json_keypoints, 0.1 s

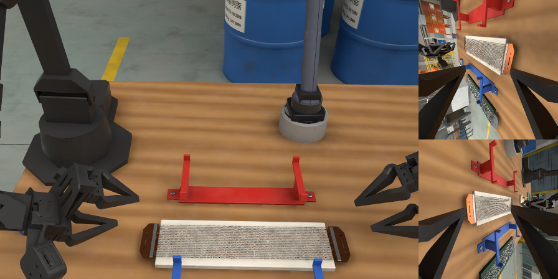R 306 -345 84, -33 78 -53, 4 57 82, 66. L 322 27 83, -5 -83 -55, 1 55 -83, 66. Camera 739 -231 566, -78 3 -62, 3 100 0
{"right": {"points": [345.4, -438.7, 148.0, 304.0, -369.7, 49.1, 307.5, -320.3, 119.4]}, "left": {"points": [328.2, 127.0, 148.9, 322.3, 51.0, 46.7, 321.4, 3.4, 118.4]}}

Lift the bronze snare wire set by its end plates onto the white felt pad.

{"right": {"points": [344.9, -441.9, 167.1, 304.0, -373.1, 67.9, 307.0, -323.7, 138.3]}, "left": {"points": [327.0, 129.5, 170.0, 321.8, 53.4, 67.9, 319.8, 5.9, 139.6]}}
